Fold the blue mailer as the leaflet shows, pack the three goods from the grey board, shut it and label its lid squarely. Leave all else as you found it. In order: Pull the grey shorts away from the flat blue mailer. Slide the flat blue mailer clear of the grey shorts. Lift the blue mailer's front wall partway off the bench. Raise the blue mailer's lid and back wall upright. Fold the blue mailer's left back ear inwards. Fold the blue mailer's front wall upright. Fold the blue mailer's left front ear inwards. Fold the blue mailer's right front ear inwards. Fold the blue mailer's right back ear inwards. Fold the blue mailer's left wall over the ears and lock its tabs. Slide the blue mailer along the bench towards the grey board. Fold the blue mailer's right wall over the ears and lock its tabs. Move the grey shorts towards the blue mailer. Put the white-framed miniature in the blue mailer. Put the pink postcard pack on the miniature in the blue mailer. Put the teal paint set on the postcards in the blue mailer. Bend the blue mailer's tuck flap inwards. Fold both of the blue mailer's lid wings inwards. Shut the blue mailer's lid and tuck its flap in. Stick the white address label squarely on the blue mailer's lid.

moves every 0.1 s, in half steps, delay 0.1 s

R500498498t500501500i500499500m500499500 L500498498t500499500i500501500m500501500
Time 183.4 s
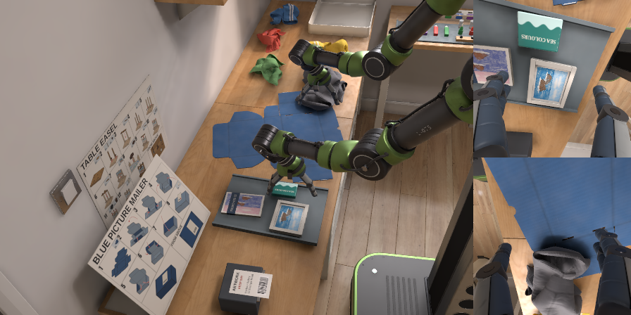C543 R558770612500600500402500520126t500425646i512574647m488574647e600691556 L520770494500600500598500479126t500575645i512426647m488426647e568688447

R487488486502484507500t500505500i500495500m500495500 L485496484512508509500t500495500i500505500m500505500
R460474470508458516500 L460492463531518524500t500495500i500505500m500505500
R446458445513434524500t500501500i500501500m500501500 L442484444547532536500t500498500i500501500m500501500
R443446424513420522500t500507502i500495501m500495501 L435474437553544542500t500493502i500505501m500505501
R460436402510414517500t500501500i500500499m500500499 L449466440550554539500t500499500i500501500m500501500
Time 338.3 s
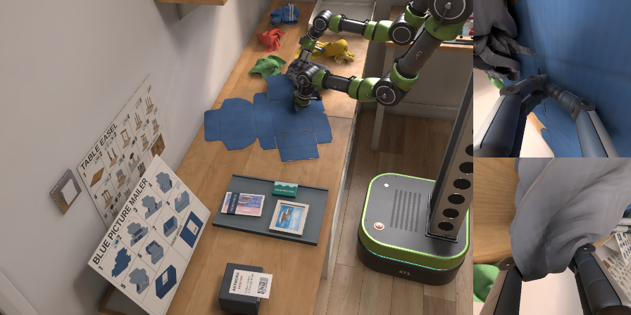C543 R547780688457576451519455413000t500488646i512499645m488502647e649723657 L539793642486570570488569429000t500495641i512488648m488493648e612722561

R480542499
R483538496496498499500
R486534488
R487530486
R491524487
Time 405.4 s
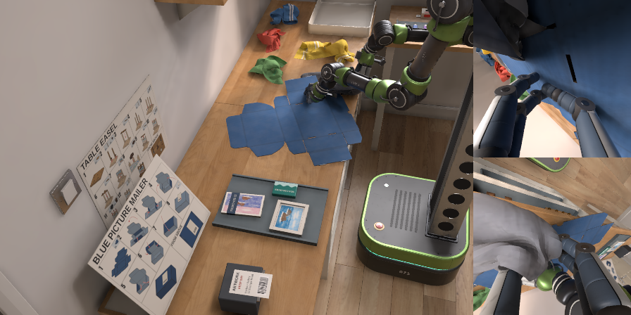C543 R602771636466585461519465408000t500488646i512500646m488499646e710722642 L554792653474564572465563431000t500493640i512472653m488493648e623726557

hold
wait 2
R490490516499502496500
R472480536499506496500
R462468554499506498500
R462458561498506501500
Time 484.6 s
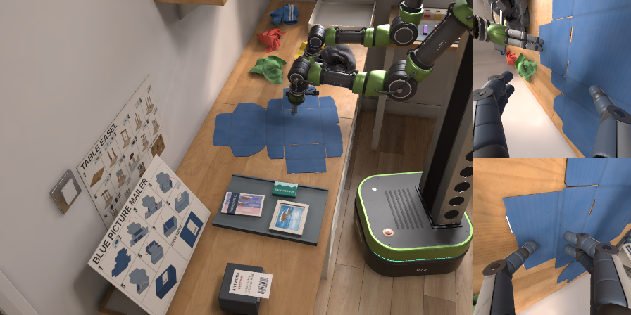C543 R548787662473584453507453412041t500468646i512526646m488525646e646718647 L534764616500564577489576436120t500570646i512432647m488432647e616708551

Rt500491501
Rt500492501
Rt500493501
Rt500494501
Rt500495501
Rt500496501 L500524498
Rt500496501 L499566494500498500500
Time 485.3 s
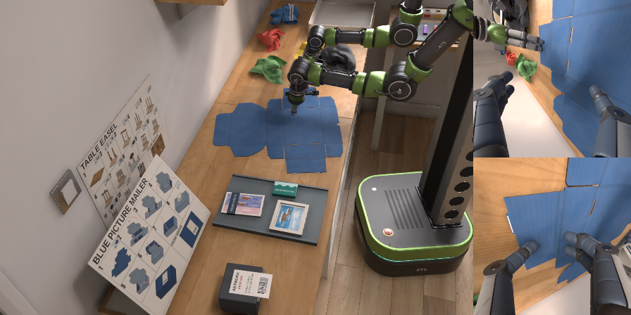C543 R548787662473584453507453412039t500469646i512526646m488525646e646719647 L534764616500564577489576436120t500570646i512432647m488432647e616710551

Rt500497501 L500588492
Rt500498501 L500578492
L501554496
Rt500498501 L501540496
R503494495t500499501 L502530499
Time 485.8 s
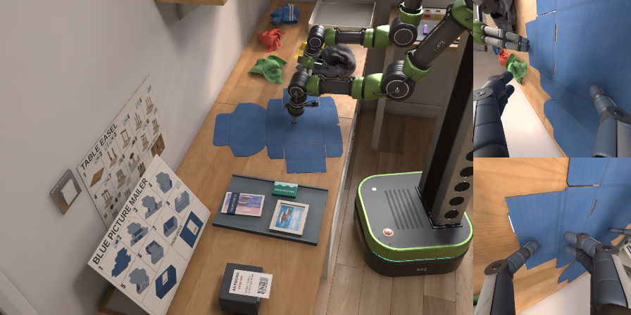C543 R548787663473584453507453412038t500470646i512526646m488525646e646719647 L534777615499564577489576436120t500570646i512432647m488432647e614709551

R503472495
R508448492t500500501
R513426491t500502500 Lt500507498
R528422478497506497500t500503499 Lt500509497
R543430461494516492500 Lt500511497
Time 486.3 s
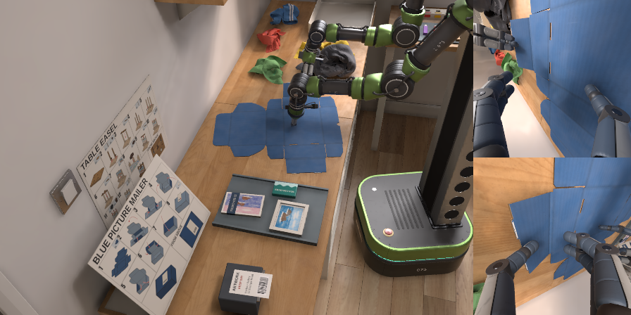C543 R549779661473584453507453412038t500471647i512526646m488525646e647719647 L533779614499566575489575435113t500562647i512432647m488432647e613708552

R555452437487534485500t500502499 Lt500512496
R562480416481554475500 L505512503t500513496
R566500401477568468500 Lt500514496
R565512395474576465500 Lt500514496
R566516391472580462500 Lt500515495
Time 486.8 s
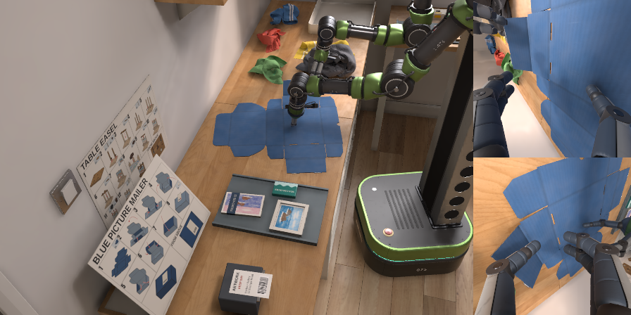C543 R560772646469583453474445420036t500473646i512526646m488525646e657719644 L533779615499566575489575434115t500564647i512432647m488432647e613708552

R566518391472582462500 Lt500515495
R564518390472582462500 Lt500516494
R560516389471580466500 Lt500517494
R554522400473572469500
R549536419479558470500 Lt500518494
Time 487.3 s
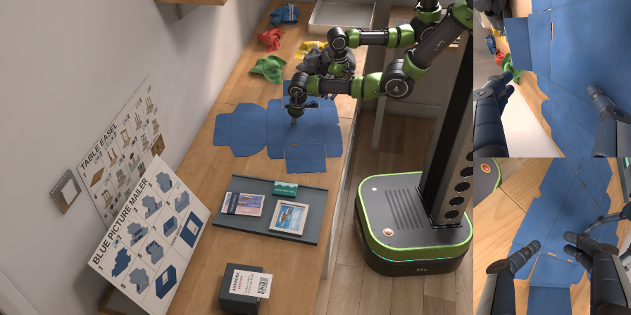C543 R573775624463582457425446461035t500473646i512526646m488525646e665719645 L533779615499566575489575435116t500565646i512432647m488432647e613708552

R536552445483540475500 Lt500518493
R520568470 Lt500519493
R505568487
R497556495 Lt500519492
R496538499 Lt500519492
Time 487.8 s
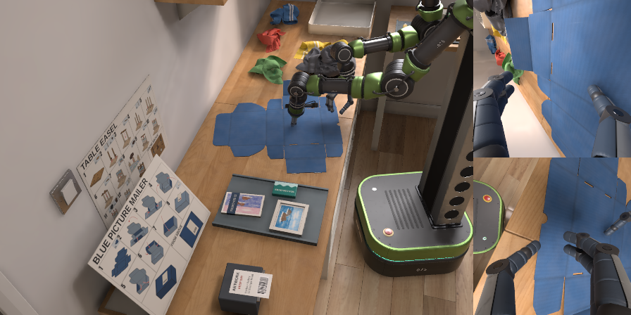C543 R578786615464583458413454484035t500473646i512526646m488525646e668718647 L533778615498566575489575435117t500567646i512432647m488432647e613708552

Lt500520492
Lt500520492
Lt500520491
Lt500520491
Rt500496501
R496506501t500495501 Lt500521491
R497504512
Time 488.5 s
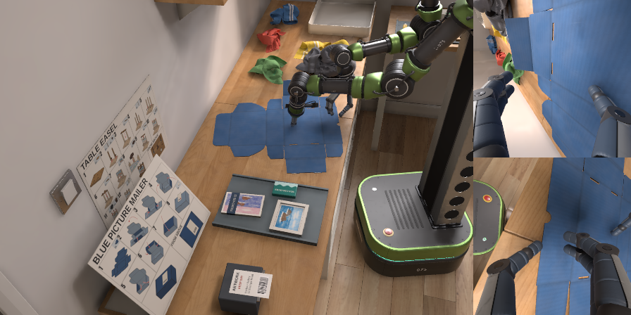C543 R578789615464583458412454484032t500476645i512526646m488525646e666718647 L533778616498565576489575435118t500568646i512432647m488432647e613708552

R500500525t500494502
R503498536 Lt500522491
R505496538t500493502
R503504530
R500510518 Lt500522490
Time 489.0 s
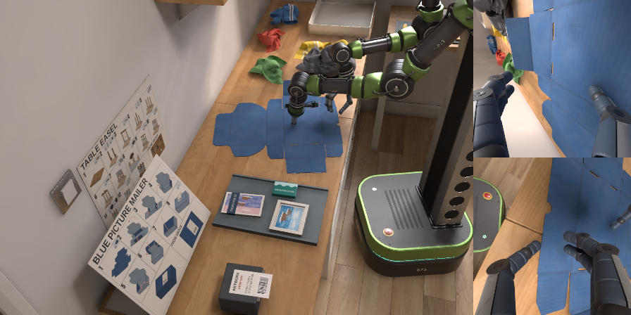C543 R579788620464583457413454484035t500473646i512526646m488525646e668718646 L533778616498565576489575435119t500568646i512432647m488432647e613708552

R498512508 Lt500522490
R497512503
hold
hold
R491508502t500493501 Lt500523489
R485506502t500492502
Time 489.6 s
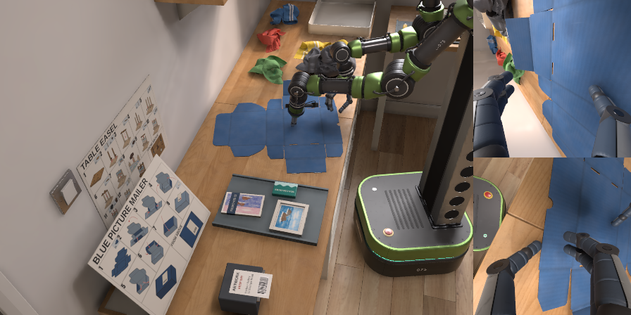C543 R579789622464583457412454484034t500475645i512526646m488525646e668718645 L534778616498565576489575435119t500568646i512432647m488432647e613708552

R479506503
R475508502
R473508502
R473508500
R480508499
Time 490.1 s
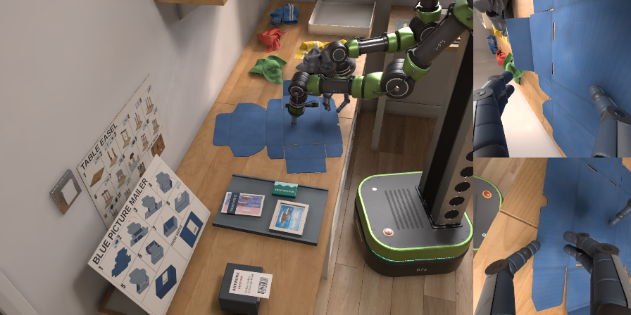C543 R576788622465583457412455484037t500472645i512526646m488525646e665719645 L534778616498565576489575435120t500569646i512432647m488432647e613708552

R484506500
R485500501t500499501
R485492501501502506500t500500501
R485482501500504508500t500502501
R487472503499506512500t500505500
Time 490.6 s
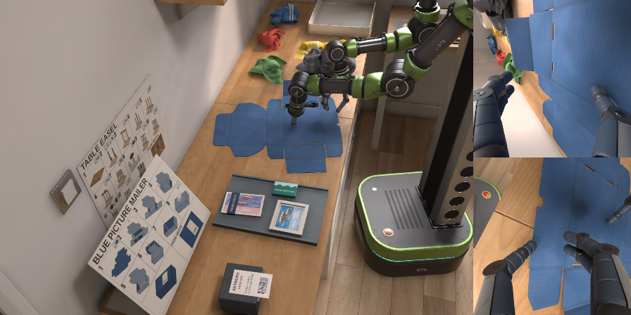C543 R575787622465583458412455485043t500466647i512526646m488525646e663719645 L533778615498565576489575435122t500571645i512432647m488432647e613708552

R485462502498510516500t500508499
R483456504499512520500t500510498 Lt500518491
R477454502499516522500
R472454503498516524500t500502499 Lt500516492
R467460502497514520500 Lt500515493
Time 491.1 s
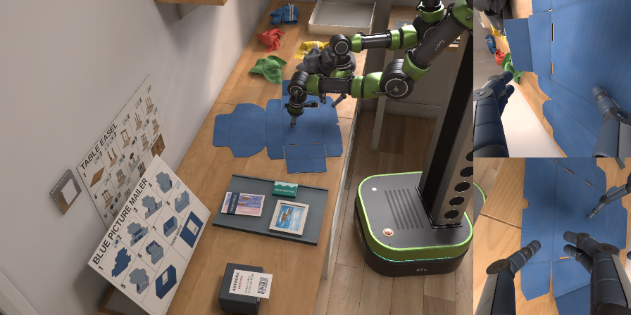C543 R571779623452578460417445492035t500474646i512526646m488525646e668718645 L533778615498566575489574434124t500573644i512432647m488432647e613708552

R468466503499510514500
R499480498499502504500 Lt500514494
R537494491500500498500
R568522465500504500500 Lt500513495
R578544443500512510500 Lt500513495
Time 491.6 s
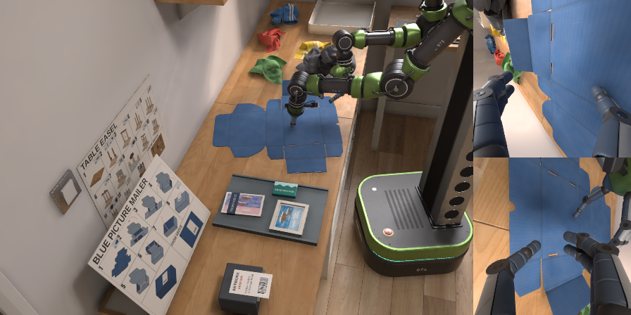C543 R570774623445575462420440496035t500474645i512526646m488525646e671718645 L533778615498566575489574434123t500572644i512432647m488432647e613708552

R564566442499518520500 Lt500513495
R539574458500520527500 Lt500512495
R498556481499514522500
R468532494499508514500
R463512499 Lt500511496
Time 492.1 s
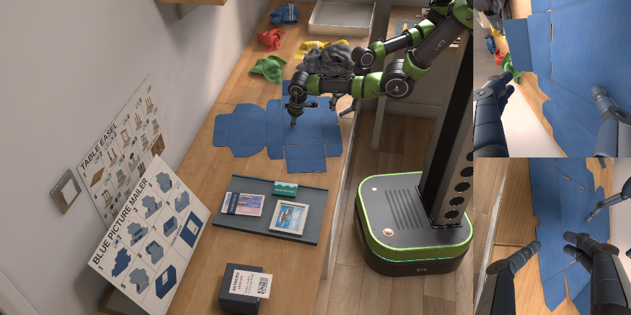C543 R579786614432567469429430504035t500474645i512526646m488525646e684714653 L533778615498566575488574434122t500572645i512432647m488432647e613708552

hold
Lt500510496
hold
hold
R517498506502494492500
R530496514502488484500 Lt500510496
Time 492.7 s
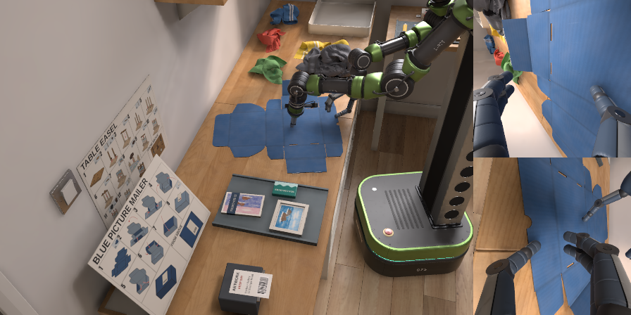C543 R575787614431566469430429505035t500474645i512526646m488525646e681715652 L533778615498567575488574434121t500570645i512432647m488432647e613708552

R527498523502480474500
R511504530502472467500
R495506536503468464500
R489510536503468462500
R488514530504476468500 Lt500510496
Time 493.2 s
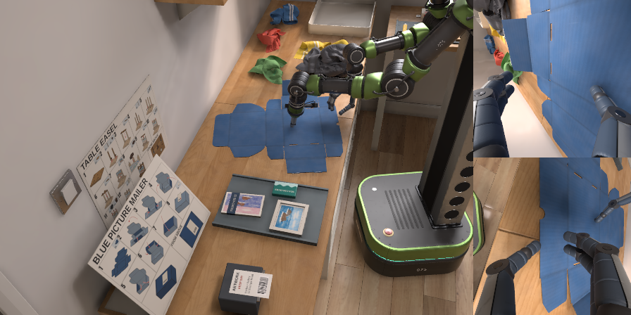C543 R579787618448576462419441493035t500474645i512526646m488525646e677716648 L533778615498567575488574434121t500570645i512432647m488432647e613708552

R491518520501484478500 Lt500510496
Lt500510496
R497510503
Rt500497501
Rt500496501
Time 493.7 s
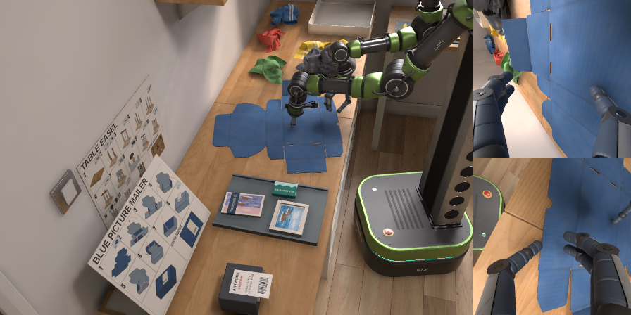C543 R578789622464583457413454483032t500476644i512526646m488525646e667718645 L533778615498567575488574434120t500570645i512432647m488432647e613708552

R498506501t500495501 Lt500509497
Rt500494502
R495506503
R489504501t500493502
R483504502t500493502
R477506502t500493502
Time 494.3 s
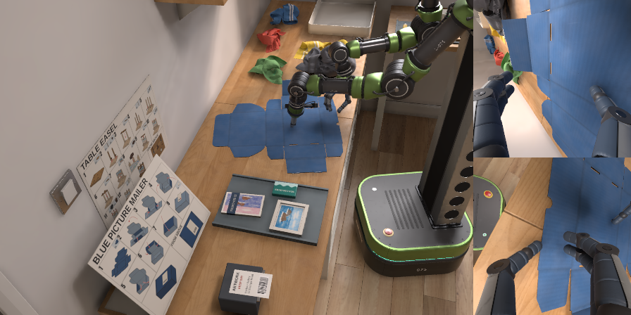C543 R578789622465583457413454483033t500475645i512526646m488525646e666718645 L533778615498566575488574434120t500569645i512432647m488432647e613708552

R475506502t500493502
R475508502
R479508503 Lt500509498
R481508502
R485504502t500498501
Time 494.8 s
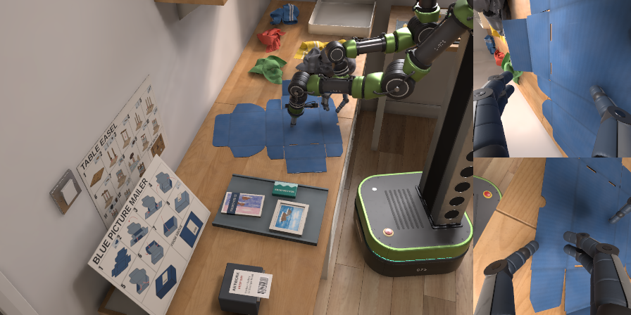C543 R575788622466584457412455483038t500470646i512526646m488525646e663719645 L533778615498566575488574434120t500570645i512432647m488432647e613708552

R485496502t500500501
R487486503502502509500t500502501
R486478505501504511500t500504500 Lt500509496
R487468503499508514500t500507499 Lt500509496
R483458504498512518500t500509499
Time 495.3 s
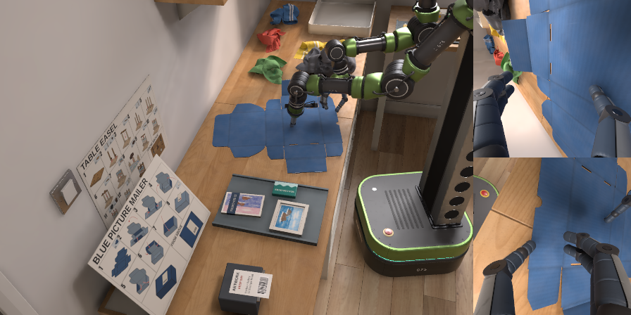C543 R574786623464583458413454484044t500465647i512526646m488525646e663719645 L533778615498567574488574434120t500569646i512432647m488432647e613708552

R477454502496514524500t500512498 Lt500509496
R468450503498518526500t500514497
R458452502498516526500t500516497
R454458501497514520500t500518496
R472470497t500518496
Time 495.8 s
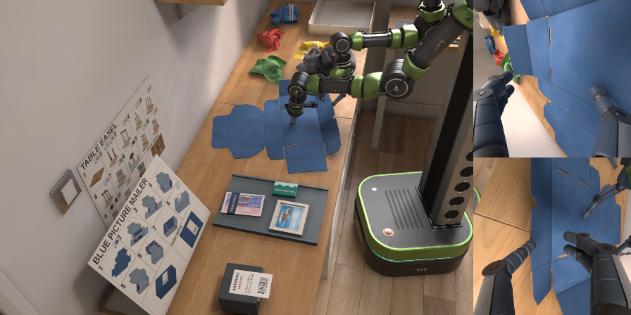C543 R569777624449577461419442493042t500467647i512526646m488525646e669718645 L533778615498566575487574434120t500569645i512432647m488432647e613708552

R508484494499502504500t500516496
R545506476499502504500
R572530452500506508500t500509498
R574556442500514516500t500497501 Lt500510497
R556572450500520527500t500491502
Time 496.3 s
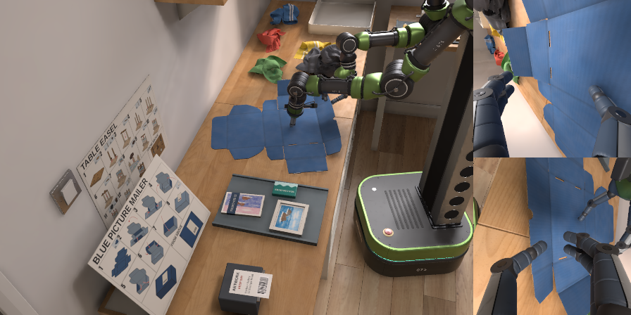C543 R574777619444574463421439496025t500484643i512526646m488525646e675717646 L532778615498566575488574434119t500568645i512432647m488432647e613708552

R522566470498520526500t500491502 Lt500511497
R484544488
R466520498t500497501
R469506501
hold
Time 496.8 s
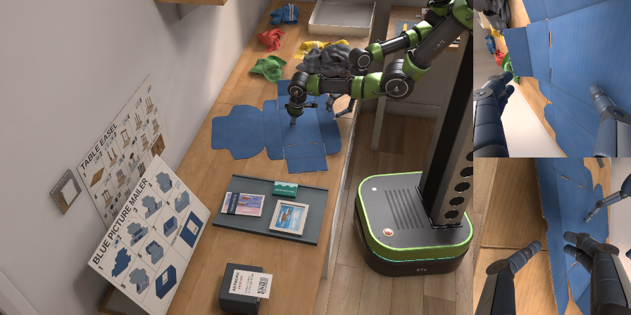C543 R575787615432566468430429504034t500474645i512526646m488525646e682714652 L533778615498566575488574434119t500569646i512432647m488432647e613708552

Lt500511496
hold
hold
R490500508500494500500
R482500516500490500500 Lt500512496
R482500516500490500500 Lt500512495
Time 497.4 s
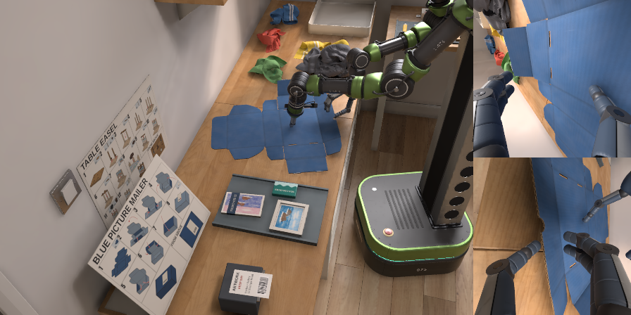C543 R574787615432566468430429503035t500474645i512526646m488525646e680715651 L532778615498566575488574434119t500568646i512432647m488432647e613708552

hold
hold
hold
hold
Rt500505500i500496500m500496500
hold
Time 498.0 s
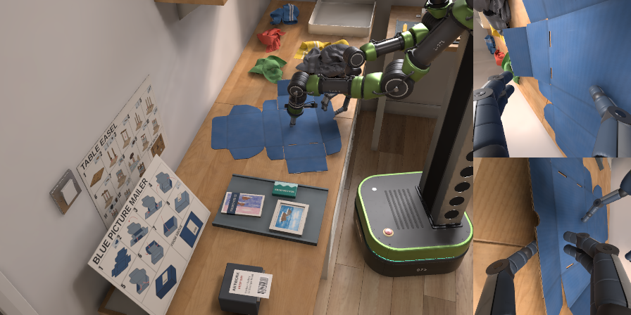C543 R572787617433566465429429500035t500474645i512526646m488525646e679716649 L533778615498566575488574434120t500569645i512432647m488432647e613708552

Rt500501500i500496500m500496500 Lt500512496
Rt500498500i500496500m500496500
R498500500i500496500m500496500
Ri500496500m500496500
Ri500496500m500496500
Ri500496501m500496501
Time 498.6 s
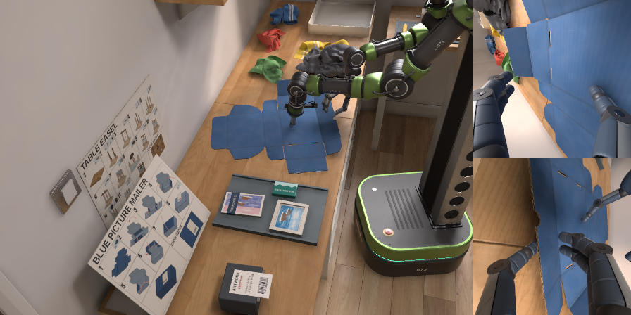C543 R571787617433566465429429500027t500474646i512518646m488518646e678716649 L533778615498566575488574434120t500569646i512432647m488432647e613708552

Ri500496501m500496501
Ri500495500m500495500
Ri500494500m500494500
Ri500494500m500494500
Ri500494500m500494500
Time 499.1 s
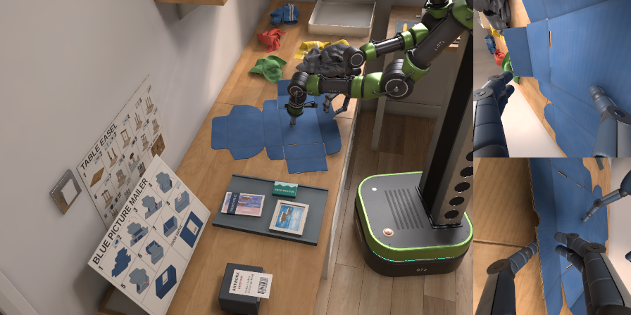C543 R571787617433566465429429500020t500474646i512511647m488511647e678716649 L532778615498566575488574434120t500569646i512432647m488432647e613708552

Ri500494500m500494500
Rt500504499i500498499m500497499 Lt500513495
Rt500510497i500495497m500495497
Rt500505500i500498500m500498500
Rt500502499i500498499m500498499
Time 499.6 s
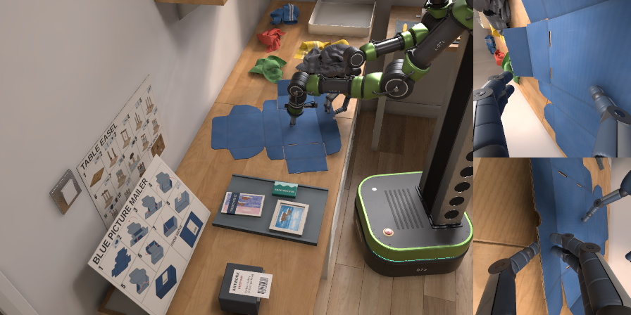C543 R571787617434566465429429500008t500479644i512504645m488504645e678716649 L533778615498566575488574434120t500569646i512432647m488432647e613708552

Rt500505498i500494498m500494498
Rt500512495i500490495m500490495
Rm500491496
Rt500511496i500493497m500490495
Ri500495498
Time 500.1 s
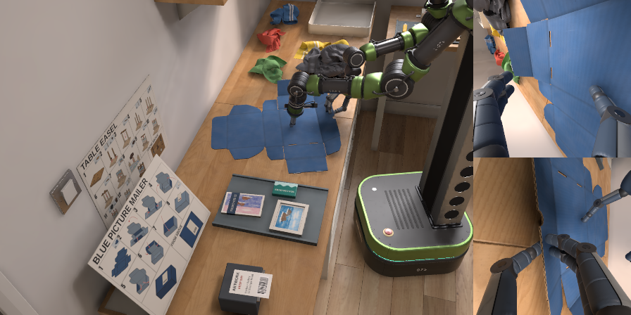C543 R571787617433566465430429500000t500483643i512498643m488501645e678716649 L532778615498566575488574434120t500569646i512432647m488432647e613708552

hold
Ri500495498
hold
R502500500500500500500
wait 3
L512508501
L510490500
L510482500
L509482498
Lt500505497
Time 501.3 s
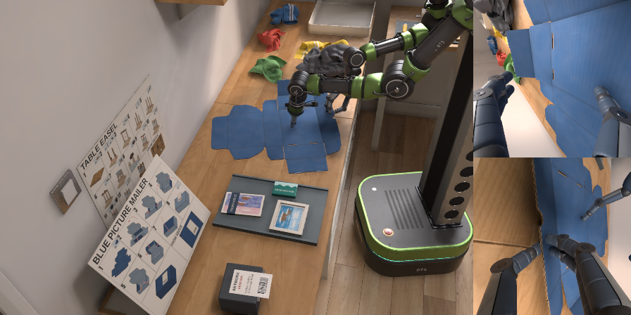C543 R571787617433566465430429500000t500483643i512498644m488501645e679716649 L533777615499565576489575435126t500578642i512432647m488432647e614709552

Lt500494502
Lt500489504
Lt500490504
hold
hold
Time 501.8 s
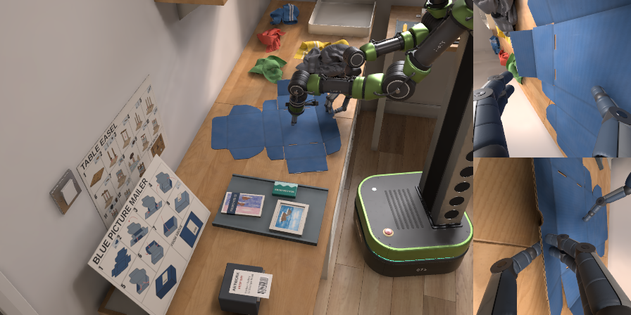C543 R571787617433566465430429500000t500483643i512498644m488501645e679716649 L534776615499564577489576436122t500571645i512432647m488432647e614709551

L502498499
hold
L503498497
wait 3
R516500496500496500500 L516498492500496500500
R531500493500492500500 L533498483500492500500
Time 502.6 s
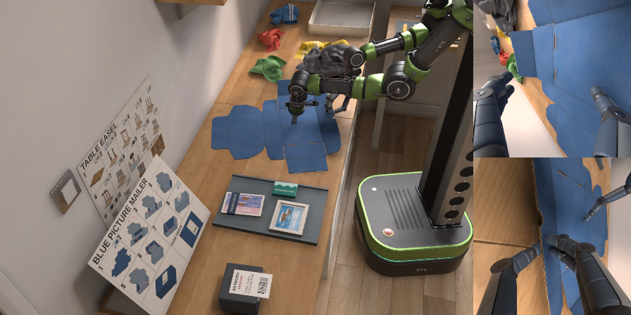C543 R571787617433566465430429500000t500483643i512498644m488501645e679716649 L534775615499564577489576436120t500570645i512432647m488432647e615709551

R544500490500488500500 L545500476500488500500
R544498490500488500500 L549498475500488500500
R532498494500490500500i500494497m500490496 L536498480500490500500
R517498496
hold
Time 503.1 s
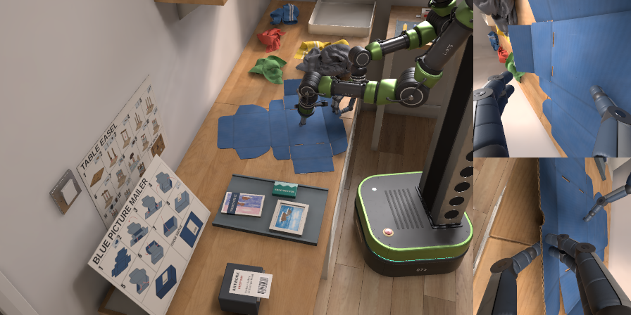C543 R578787615436566461430429495000t500482643i512498644m488500644e684714650 L541775611493564576494576435120t500570645i512432647m488432647e624714547

hold
hold
hold
R502500499500490500500 L507498487500490500500
R502500500500482500500 L508500477500482500500
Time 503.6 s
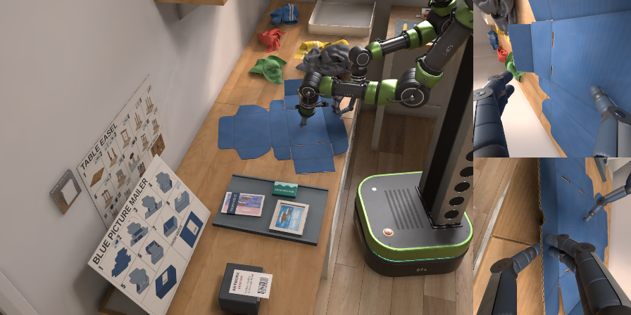C543 R579787615436566460430429495000t500482643i512498644m488500645e684714650 L541775610493564576495576435120t500570645i512432647m488432647e625714547

R500500500500482500500 L508500477
L506500485502490500500
Ri500493496m500492496
hold
hold
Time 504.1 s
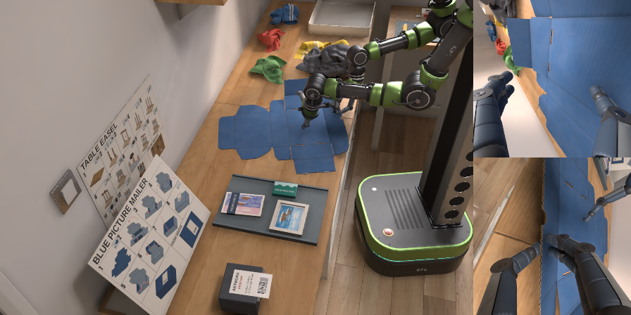C543 R579787615440566455431429489000t500482644i512498644m488499644e683714649 L542775607487564576500577436120t500570645i512432647m488432647e629715545

R508498510500502500500
R513498522500506500500
R519500531500508500500
R519500531500508500500
R515500522500506500500
hold
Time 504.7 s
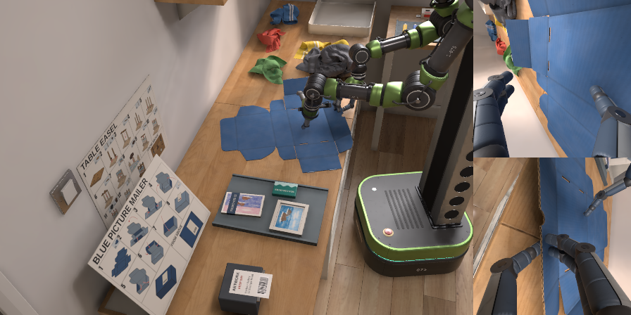C543 R581787619438566457431429491000t500482644i512497644m488500645e686713647 L542775607487564576500577436120t500570645i512432647m488432647e629715545

hold
hold
hold
L500476500t500505500i500494500m500494500
L499456496
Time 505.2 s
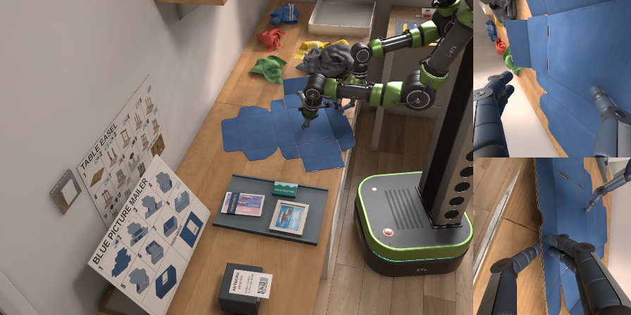C543 R582787621437566458430429492000t500482644i512497643m488500645e687713647 L542775607487564576500577436121t500570645i512432647m488432647e629715545

L490446473503502503500t500504500
L479452445508504508500
L464464413514506512500
L455470392519508515500
L450476378521510515500
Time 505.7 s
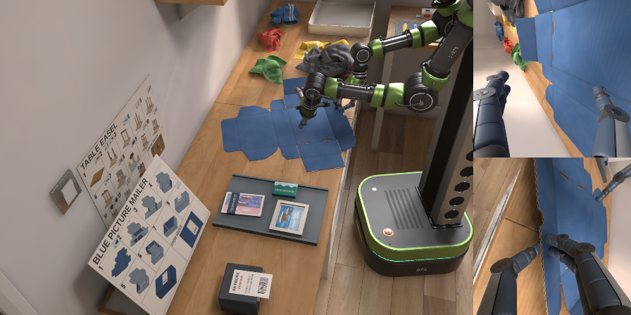C543 R582787621437566458431428492000t500482644i512497643m488500645e687713647 L538766598486560579495579439126t500575645i512426647m488426646e630716542

R502498499 L449478374520510517500
R502492500 L447484374520510517500
R500484500 L445492373520508517500
R500478500 L447500374519508515500
R498470500 L446504377519508515500
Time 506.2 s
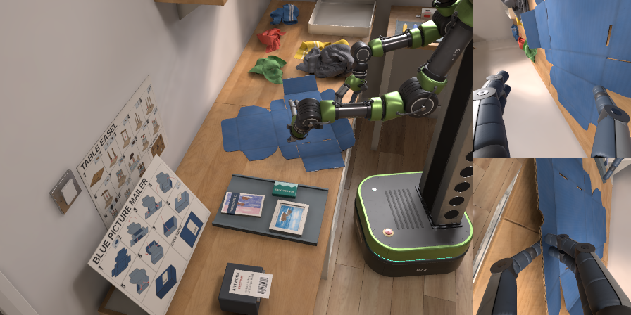C543 R581785621437566458431429492000t500482644i512497643m488500645e687713646 L527763573486545588482586453126t500575645i512426647m488426646e625715535

R496450499 L457516401517508515500
R494426499 L468530430515506514500
R490398500 L482548465512504511500
R488386499 L492556490510504509500
R490410500 L498544501
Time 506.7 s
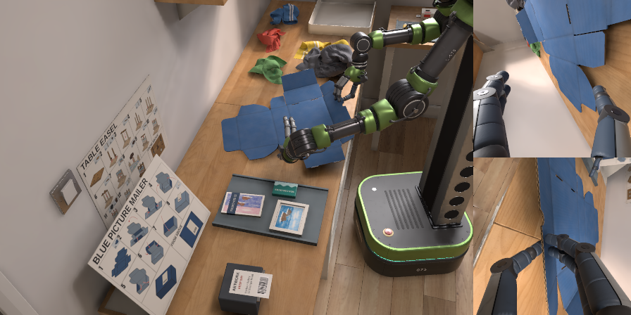C543 R580772621437566458430429492000t500482643i512497643m488499645e688712647 L519768557487533593472589464126t500575645i512426647m488426646e613710527

R496448501 L499524504
hold
hold
hold
hold
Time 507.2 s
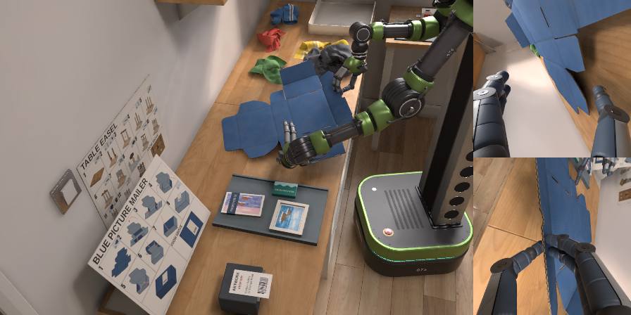C543 R579763621437566458430429492000t500483643i512498644m488499645e688713647 L518773558488531594470589466126t500575645i512426647m488426646e610708526

hold
L500504527
L497510553
L496512573
L495508577
L494502575
